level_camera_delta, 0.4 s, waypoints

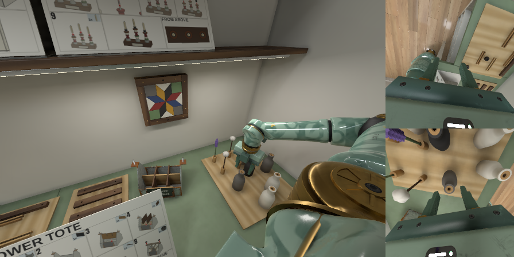R 234 501 417, 0 100 1, 74 1 -68, 50. L -626 401 -106, 0 100 0, -42 0 91, 50. Base. Head -42 34. Camera 1460, 0 56 83, 100 0 0

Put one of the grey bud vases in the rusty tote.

R500536501500501500500 L500500500 B500500500 E501500
